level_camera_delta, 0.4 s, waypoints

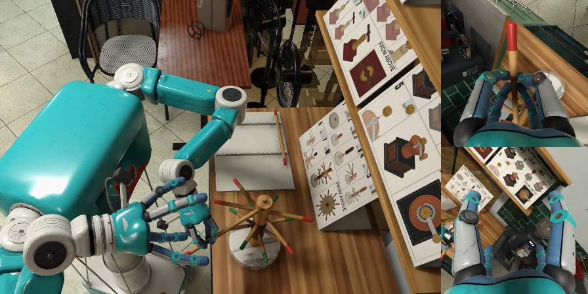R -37 565 282, 92 24 31, 30 8 -95, 126, tips 0 -73 123, 72 0 123, 0 72 123, -72 0 123. L -16 942 407, 35 79 -50, -89 45 9, 13, tips 0 12 123, 15 0 123, 0 -14 122, -13 0 122. Base. Camera 2054, 2 79 61, 100 -2 0

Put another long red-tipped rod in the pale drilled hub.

L564500543500500500487t500484491i478500488m503522487r518500489 B500500500
